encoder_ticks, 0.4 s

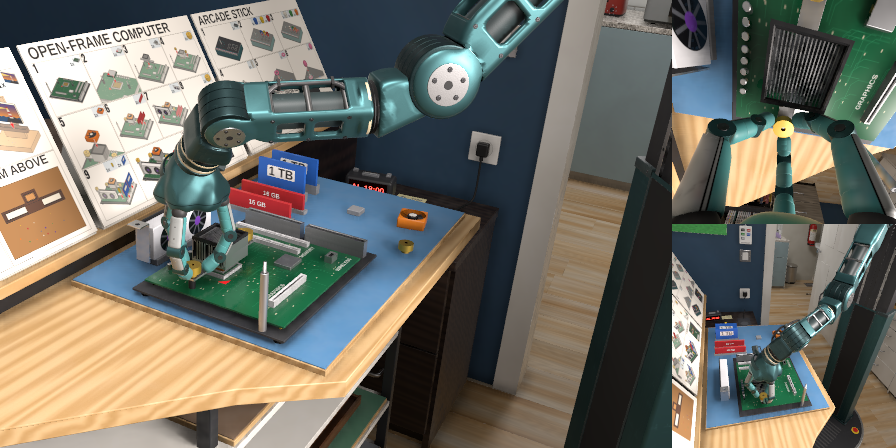R joints -9 33 53 -36 -66 -114, 596 21 73, 0 0 -100, -68 74 0, 25, tips 0 -22 152, 17 10 153, -18 10 153. Torso joints 825. Base. Camera 478 946 563, -8 -91 -41, -100 5 7
1946,2422,2652,1637,1299,747,25,0,-22,152,17,10,153,-18,10,153,825,0,0,2048

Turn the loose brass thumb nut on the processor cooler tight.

1946,2420,2657,1637,1297,745,24,0,12,131,-23,-13,117,22,-12,118,825,0,0,2048
